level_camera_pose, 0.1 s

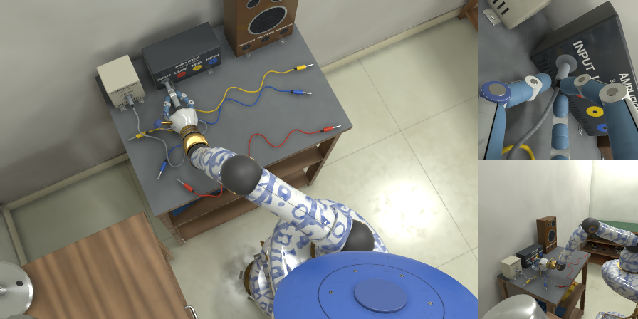R -203 1522 663, -39 27 88, 74 -48 47, 15, tips 0 -18 147, 9 6 144, -14 11 146. Base. Camera 1570, 0 96 29, 100 0 0
R449881416461527588574452547015t500500500i500500500m500500500 B500500500

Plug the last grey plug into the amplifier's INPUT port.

R450881415459520589574451546020t500499500i506504503m498499500
